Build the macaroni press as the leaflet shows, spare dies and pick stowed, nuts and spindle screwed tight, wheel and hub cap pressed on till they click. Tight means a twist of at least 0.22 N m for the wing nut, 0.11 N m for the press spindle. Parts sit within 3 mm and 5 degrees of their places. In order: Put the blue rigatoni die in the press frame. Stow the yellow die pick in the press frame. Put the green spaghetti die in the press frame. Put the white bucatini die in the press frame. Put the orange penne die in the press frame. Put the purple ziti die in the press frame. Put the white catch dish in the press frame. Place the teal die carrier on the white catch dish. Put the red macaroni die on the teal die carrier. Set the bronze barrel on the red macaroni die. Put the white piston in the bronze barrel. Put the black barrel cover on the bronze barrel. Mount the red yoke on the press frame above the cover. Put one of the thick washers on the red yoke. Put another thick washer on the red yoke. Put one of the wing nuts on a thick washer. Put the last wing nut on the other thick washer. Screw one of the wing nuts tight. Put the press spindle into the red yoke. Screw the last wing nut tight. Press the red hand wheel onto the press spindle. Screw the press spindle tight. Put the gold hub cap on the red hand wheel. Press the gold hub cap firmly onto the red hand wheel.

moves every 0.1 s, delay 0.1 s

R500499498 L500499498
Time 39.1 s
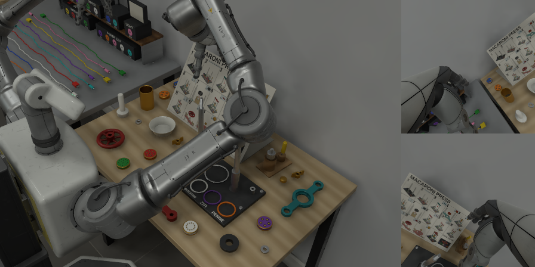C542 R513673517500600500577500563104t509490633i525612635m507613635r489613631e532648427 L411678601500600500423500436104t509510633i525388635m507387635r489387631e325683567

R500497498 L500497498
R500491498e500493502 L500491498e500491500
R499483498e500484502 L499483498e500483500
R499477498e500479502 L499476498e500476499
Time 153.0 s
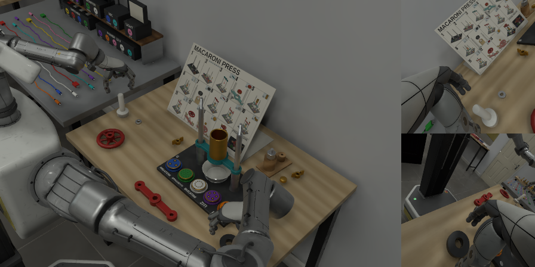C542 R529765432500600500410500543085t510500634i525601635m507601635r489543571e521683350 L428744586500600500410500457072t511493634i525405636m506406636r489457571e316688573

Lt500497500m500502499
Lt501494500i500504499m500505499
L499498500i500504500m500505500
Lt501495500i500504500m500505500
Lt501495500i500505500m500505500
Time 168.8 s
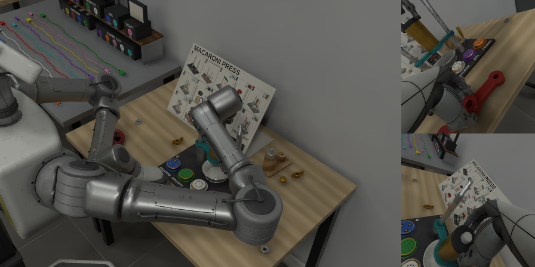C542 R522724502500600501512499599055t512513634i526584635m507583635r489547560e534683389 L470771473500600500407500462031t515474634i526427635m506428635r489453560e421718548

R499479495500499500500t499496500i500505500m500505500 L513452507501502500500t500481495i498512497e511467508
R500476487500497500500t499494500i500509500m500510500r500498505 L520450510500503500500t500480494m500508497e508464510
R502474476500494501500t499494500i500509500m500510500r500497507 L524450512500503500500t500479494e506463511
R503474462500490503500t500498500r500497507 L525451513500503499500t500480494e504463511
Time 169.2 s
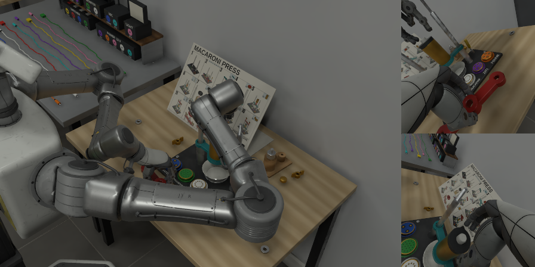C542 R522715498500600501508499600066t512508634i526591635m507590636r489545563e534676383 L477751476500600500406500465030t515474634i526427636m506429635r489453560e425703552

R506476453500487504500r500499506 L525451513500503499500t500480494e503464509
R509479450499486505500 L526451514500503500500t500480494e503465506
R513485451498485506500 L526451514t500480494e502465506
R518494452498485508500r500500501 L526451516500501499500t500480495
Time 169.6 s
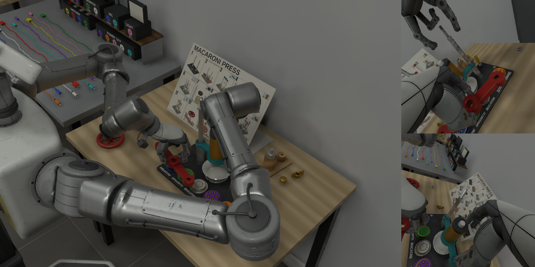C542 R525706478494600501490499599071t511507634i526594635m507594636r489544570e527666364 L489731482499600500405499469030t515474634i526427636m506429635r489453560e427688555

R523507458498487509500 L526451515t500480495
R528522466497492509500 L525451515t500480495
R529534474496498509500 L525452515t500480495
R527541479497503508500 L526452516500498499500t499480495m500507498
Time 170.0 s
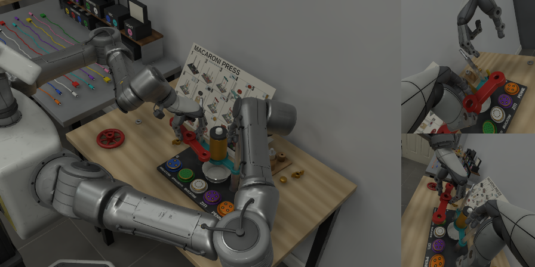C542 R536711461482598497475499597071t511507634i526594635m507595636r489543571e524668357 L501710488499600500405499470030t515474634i526427636m506429635r489453560e428674555

R525544481498507507500 L528455518500497499500t499480494
R522545481498509506500 L531460520500496499500t499480494e507475490
R520544479498511505500 L531472520501495499500t499480494e508482489
R519544476499512504500 L528489519501496499500t499480494i498512496e508493490
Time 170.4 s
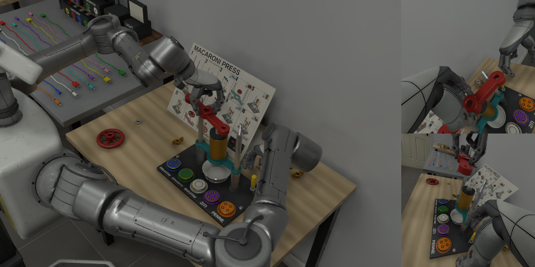C542 R546731453471596496485499599071t511507634i526594635m507595636r489543571e523674355 L514693496499600500406499465030t515474634i526427636m506428635r489453560e431664551

R518543473499513503500 L519504513t499480494e505505495
R517541470499513503500 L508512506t499480494e503509498
R515539468500513503500 L500511502t499480495e501507500
R513539465500513502500 L498505500500499499500t499480495
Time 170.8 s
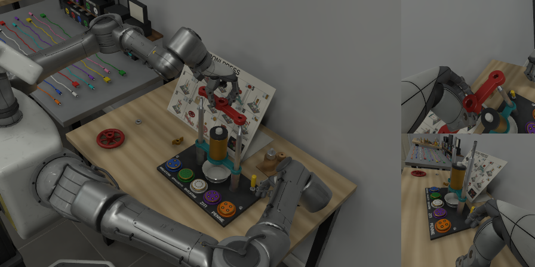C542 R555750441464593502504500600071t511507634i526594635m507595636r489543571e520678349 L522695501499600500407500463030t515473634i525427635m506428635r489453560e432666550

R511536466500512502500 Lt499480495
R509532470500510502500e497507494 Lt498480495
R506526479500506501500e499508498 Lt498480494
R502519490500503500500 Lt498480494
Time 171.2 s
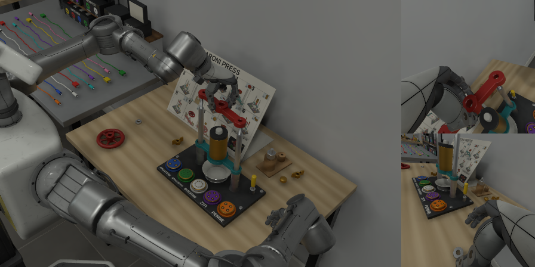C542 R559765427462592508521500598071t511507634i526594635m507595636r489543571e518681346 L522696501500600500407500462030t515474634i525427635m506429635r489453560e432666550

R499512497 Lt498480494
Lt498480494
Lt498480494
Lt498480494
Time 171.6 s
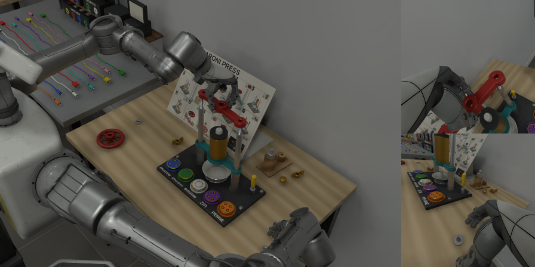C542 R560770426462592509522500597071t511507634i526594635m507595636r489543571e518683346 L522696501500600500407500462030t515474634i525427635m506429635r489453560e432666550

Lt498480494m501507497
Lt498480495
Ri499500500 Lt498480495
Rt499498500i498503500m499494498 Lt498480495
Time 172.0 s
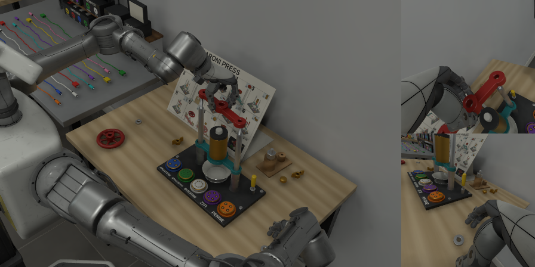C542 R560770426462592509522500597071t511507634i526594635m507595636r489543571e518683346 L522696501500600500407500462030t515474634i525427635m507428635r489453560e432666550

Rt499493501i496509501m498476489 Lt498480494
Rt498487500i493514500m498461470 Lt498480494i499512497
Rt498486499i493513499m500462457 Lt497480494
Rt499490498i495508498m503478459 Lt497480494
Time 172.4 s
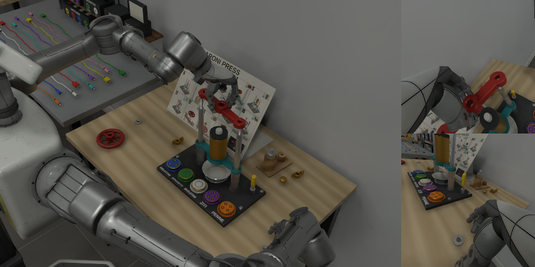C542 R560770426462592509522500597071t510497634i520607636m504561614r489543571e518683346 L522696501500600500407500462030t515474634i526427635m508428635r489453560e432666550

Lt497480494
Lt497480494
Rm500500497 Lt497480494
Rt501505501i500498501 Lt497480495
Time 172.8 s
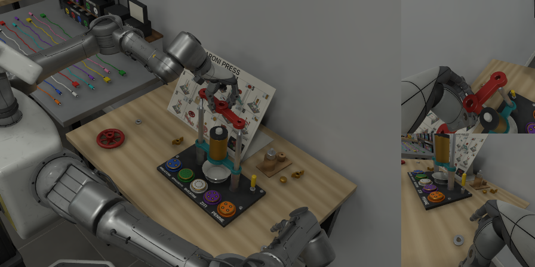C542 R560770426462592509522500597073t509490633i517612634m507547581r489543571e518683346 L522696501500600500407500462030t515474634i526427635m508428635r489453560e432666550

Rt501508501i499495501 L497498500500498499500t497480495
R498498500t502511501i500492501 L497498501501496499500t497480494
Rt502511500i500490500 L497499501502495498500t498480494
Rt502510499i500490500 L498499501502494498500t498479494m499506498
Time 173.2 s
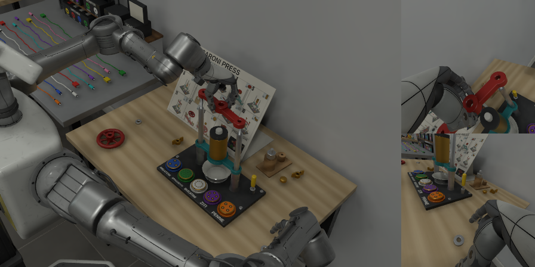C542 R560770426462592509522500597057t511502634i517603636m507547580r489543571e518682346 L522696501502600502409502458030t515474634i526427635m508428635r489453560e432666549

R499498500t502510495i500490498 L498503501501495498500t498480494
Rt502510492i499490495 L498509500t498480494
Rt503510490i500490492 L498517500t498480495m500507498
Rt502510493i500490490 L498525499t498480495m500506498
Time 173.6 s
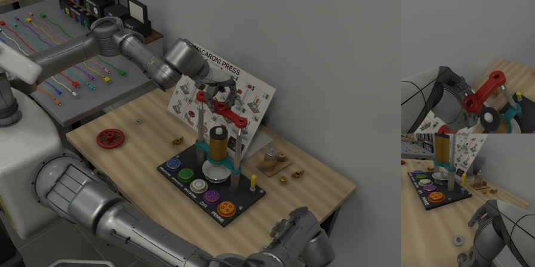C542 R560769426462592509522500597036t514516626i516588630m507547580r489543571e518682346 L521701502503600503411504454030t515474634i526427635m507429635r489453560e433669550

Rt502509496i501491493 L499521499t497480495
Rt500501501i500500501 L498512499t498479494
Rt499501502i500497501m500500498r500500499 L498505499t498479494
Rt499495501i500498499m500500499r500500501 Lt497479494
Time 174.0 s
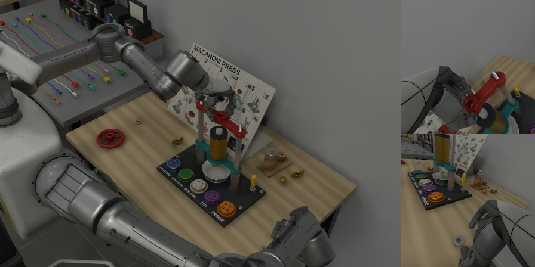C542 R560770426462592509522500597028t515521624i516583627m507547580r489543571e518682346 L522708502503600503411504454030t515474634i526427635m507429635r489453560e432673550

R498498500t500499498i500498497m500500501 Lt497479494
Rt500501498i500500498m500500501r500500501 Lt497480494
Rt500503499i500498500 Lt497480494
Rt500503500i500497500 Lt497480494
Lt497480494
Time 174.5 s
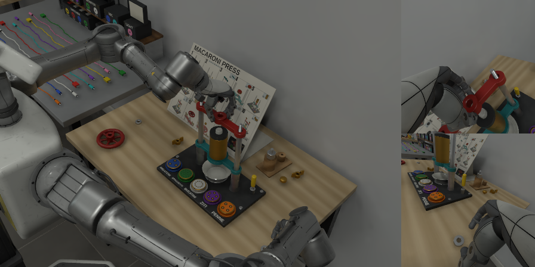C542 R560769426462592509522500597025t515522623i517578624m507547580r489543572e518682346 L521708502503600503411504454030t515474634i526427635m507429635r489453560e432673550

Rt500500499 Lt497480494
R499498500t500506498i501494498m500500499r500500498 Lt497480494
Rt500502500i500500499m500499500r500500499 Lt497480494
Ri500501500m500500501 Lt497480494
Rm500500501r500500501 Lt497480494
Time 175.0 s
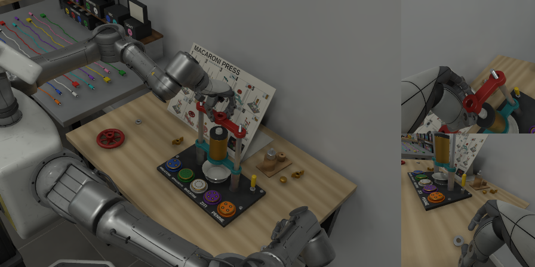C542 R560769426462592509522500597020t515525622i517576623m507547580r489543571e518682346 L521708502503600503411504454030t515474634i526427635m507429635r489453560e432673550

Lt497480494
Lt497480494
Lt497480494
R498499500 Lt497480494
R493504502 Lt497480494
R489510503 Lt497480494
R488514504 Lt497480494
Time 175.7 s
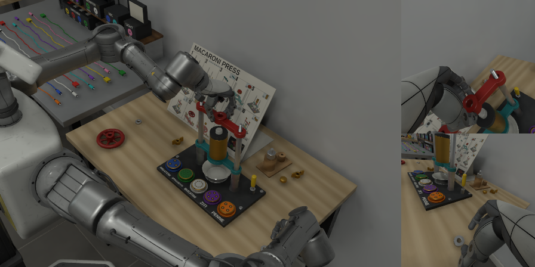C542 R558771426462592509522500597021t515524622i517577623m507547581r489543571e518683346 L521708502503600503411504454030t515474634i526427635m507429635r489453560e432673550

R490516503 Lt497480494
R494514501 Lt497480494
R497510500 Lt497480494
R498505500500500499500 Lt497480494
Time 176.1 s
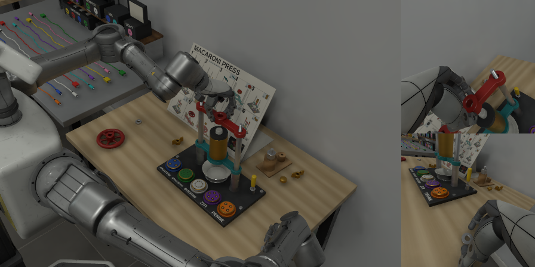C542 R555777427462592509522500597021t515524622i517577623m507547581r489543571e518686346 L521708502503600503411504454030t515474633i526427635m507429635r489453560e432673550

Lt496480494
Lt496480494
Rt500500501 Lt496480494i498513496
Ri500501501 L499499500t498482496m501504499
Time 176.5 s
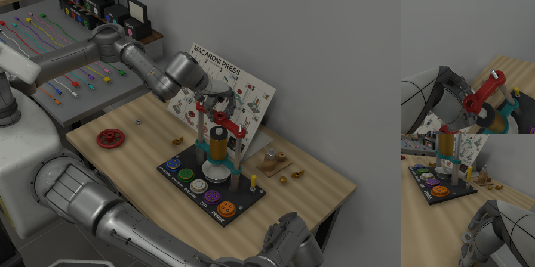C542 R555778427462592509522500597021t515524621i517577623m507547581r489543571e518686346 L521708501504600503411504454030t515473633i526427635m507429635r489453560e433673550

Lt496486497i498506499m500506496
Lt495499501i498490503m499520483r500501502
Ri499501501 Lt494522502i497473502m498526464r500502505
Rt500500502 Lt495529500i496465499m499523454r500503507
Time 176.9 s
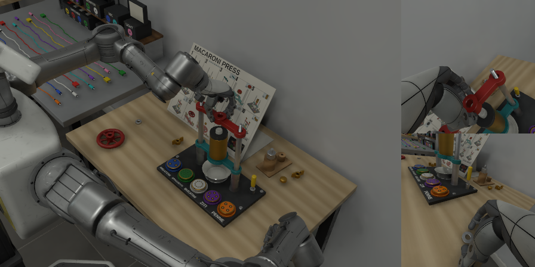C542 R555778428462592509522500597021t515524621i517577623m507547581r489543571e518686346 L521708502504600503412504454034t514476635i524422637m507431631r489454561e432674550

Rt500500502 Lt496529498i495473497m499518458r500501506
R498503499 Lt498518497i494486496m501510474r500501506
Ri499502501 Lm501502492
Lm501501494r500501503
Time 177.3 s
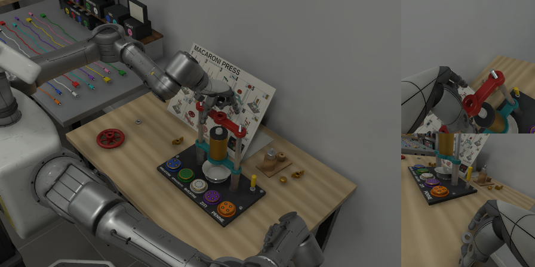C542 R556777427463592509522500597020t516526622i517578623m507547581r489543571e518687346 L521708501504600503411504454071t509508634i518391635m506452585r489456570e433673550

Rt500502501i500499501 L500499502t501497500i499500500
Rt501505500i501495500 L499491501t501493501i499503500m500500498
L498483500t501491501i499506500
Rt501505500i501495500 L494482504500501500500t502490500i500509499
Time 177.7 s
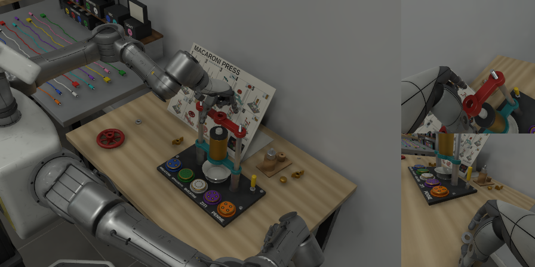C542 R556777428463592509522500597017t516527622i518575623m507547581r489543571e518687346 L521705501503600502411504454064t510504634i516394636m507453580r489457571e432672550

Rt501504501i500496501 L488485509500502500500t502490500i500509500
Ri500496501 L477495520499503500500t502491497i500510496e478500523
Rt501504501i500496501 L466506530497504499500t502491494i500510493e464509535
Rt501504500i500495500 L461514535496504499500t502491491i500510490
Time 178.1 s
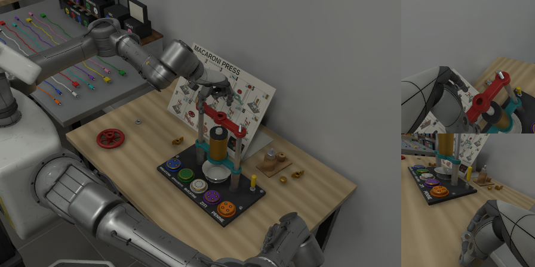C542 R556778428462592509522499597011t517531622i518571624m507547581r489543571e518686346 L515702507504600502410504457045t512491633i516408634m507453580r489457571e423672559

Rt500500501i500499500 L460518534496504499500t502490491i500509492
Rt500505499i500495498m500500498r500500499 L461522533496504499500t502490494i500509495
Rt501510497i502490496m500500496r500500497 L462523532496503499500t501492497i500504498
Rt501514496i502486494 L463525532496501500500i501503499
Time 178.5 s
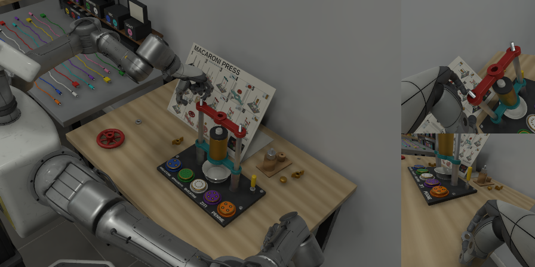C542 R556778428463592509522500597009t517533622i518569623m507547579r489544571e518687346 L498710522507600495407504462026t515479623i517420624m507453580r489457571e402682573

Rt501513496m500500497r500500497 L464527532495500500500t499504503i501502499
Rt501514496m500500497r500500497 L465529532495500499500t499501503i501507498m500500498r500500498e446519516
Rt501513496m500500497r500500497 L466530531494499498500t500504499i500501500m500499500r499500500
Rt501513496m500500497r500500497 L467532530494497498500t500499497m500500501r500500501
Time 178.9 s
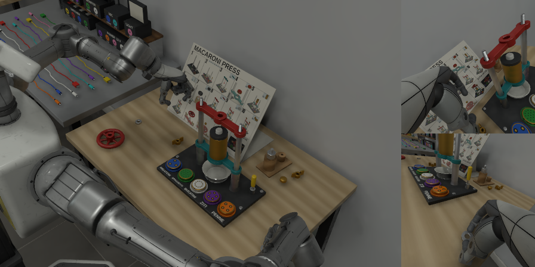C542 R556778428463592509522500597008t517533621i518568622m507547575r489544567e518687346 L483722536508599488407503463024t515479625i518425622m507453579r489457570e378691581

Rt501513496m500500497r500501497 L468533531494497499500t500499498m500500501r500500501
Rt501513496m500500497r500501497 L468534530493497499500t501496500
Rt501513496m500500497r500501497 L468534531493496498500t500495499i500504499m500500499r500500499
Rt501513496m500500497 L469534531494496497500t500499500i500500501m500500499r500499500
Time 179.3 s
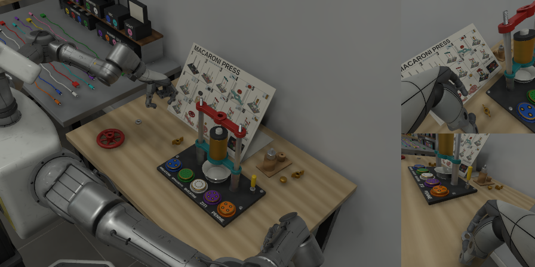C542 R556778428462592509522500597008t517533621i518568622m507547571r489545563e518687346 L470737548511597479409501458023t515477623i517423623m507453580r489457571e355699581

Rt501513496m500501498r500501498 L469533532494497497500t500499500i500499501m500500501r500499500e453504494
Rt501513496m500501498 L469531532494498498500m500500501r500500501e458500493
Rt500513496m500501499r500502499 L468531533495499498500r500501500e462499492
Rt500513496m500501499 L468530533496500498500e467495493
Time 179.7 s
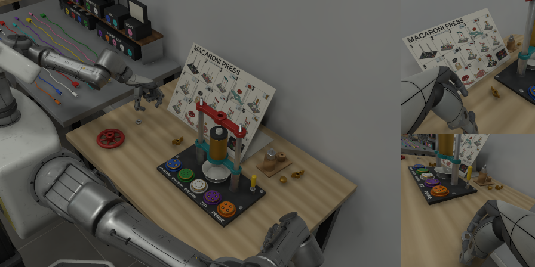C542 R556778428462592509522500597008t517533621i518568622m507548568r489546561e518687346 L457751562515594471411501455022t515476622i517423624m507453581r489456572e335700578

Rt500513497 L469529532496501499500
Rt500513497 L472528529497501499500
Rt500513496 L477527523498502499500
Rt500514496 L487523513
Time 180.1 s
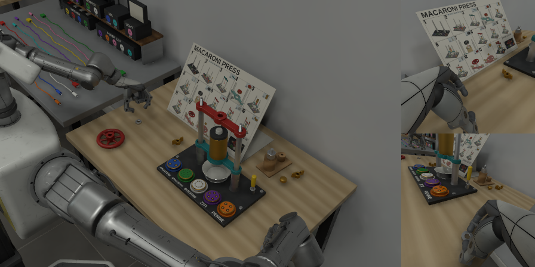C542 R556778428462592509522500597009t517533621i518568622m507549568r489547560e518687346 L444764575517592465410500456022t515476622i517423624m507453581r489457571e326697576

Rt500514496i502488496 L496516504
Rt500514496 L499509500
Rt500514496
Rt500514496
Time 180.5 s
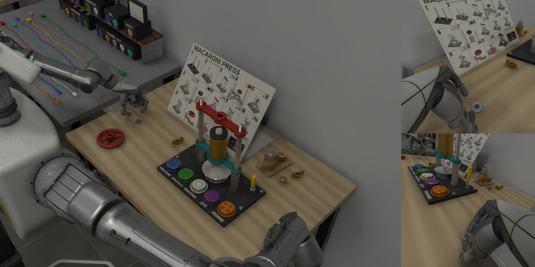C542 R556778428462592509522500597009t517533621i518568623m507549568r489547560e518687346 L442770578517592465410500457022t515476622i517423624m507453581r489457571e326699576

Rt500514496i502488495
Rt500514496
Rt500514496
Rt500514496 L500500499
Rt500514496
Rt500514496 L500499499
Rt500514496
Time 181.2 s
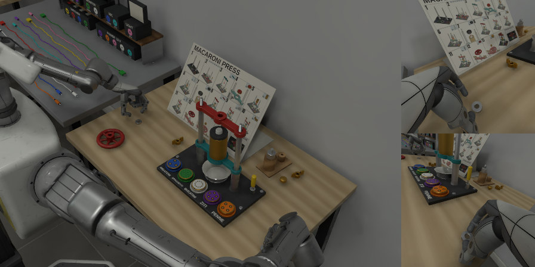C542 R556778428462592509522500597009t517533621i518568622m507549568r489547560e518687346 L443770577517592465410500457022t515476622i517423624m507453581r489457571e326699576

Rt500514496
Rt500514496
R498499500t500514496 L501502497
R498494500t500514496 L504507493
R498487500t500514495 L506511490
R498480502t500511496i502490496 L505515491
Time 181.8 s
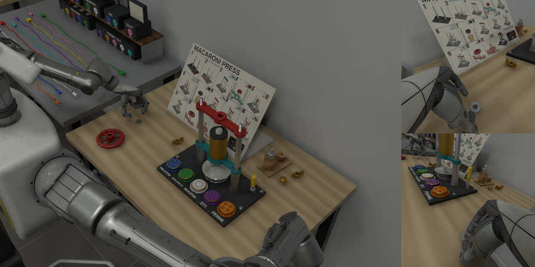C542 R555776428462592509522500598008t517534622i518568623m507549568r489547560e518685346 L444772576517592465410500457022t515476622i517423624m507453581r489457571e327703575

R497471509500499500500t499506498i501494498 L502515494
R496462521500497500500t499504499i501496499 L500513497
R494457530500496500500t500503500i500497500e507485511 L499509499
R494456534500497500500t500504500i501496500
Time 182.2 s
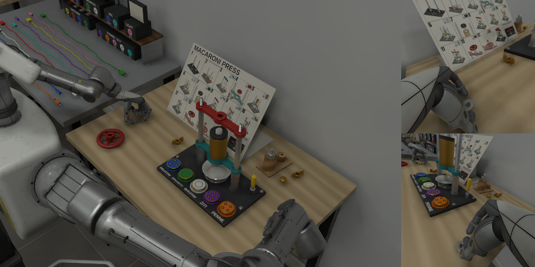C542 R554763434462592508519500598000t518539620i519563621m507549568r489547560e519679347 L445777573517592465410500457022t515476622i517423623m507453581r489457571e329707574

R493456535t499497502i499503502m500498513r500496511
R494471524t500500502i500501503
R498488510t500502501i499498502r500498509 Lt500500501
Ri500496500
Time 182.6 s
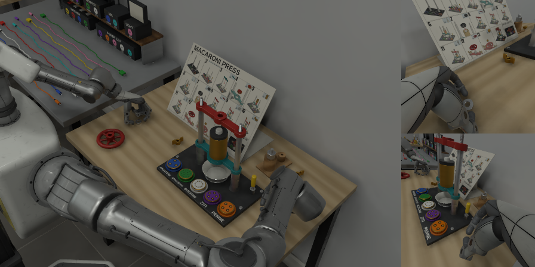C542 R552748446462592507518500598000t518539622i519563624m507546579r489543570e521675350 L445777573517592465410500457022t515476622i517423623m507453581r489457571e329707574

Rt501505500i501494499 Li499499500
Rt500501500i500499499
R499499500t500503499i501496498m500500499r500500499 L499500500
Rt500507497i501492496m500500497r500500497 Li499499501
